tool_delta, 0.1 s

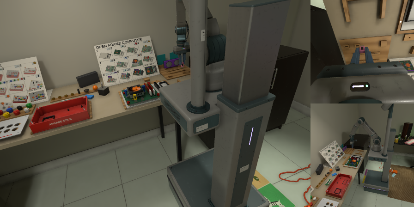R 144 446 1238, 0 100 0, -94 0 -33, 16. Base. Camera 544, -6 52 85, 99 11 0

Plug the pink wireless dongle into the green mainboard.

R526544493500500500484 B500500500
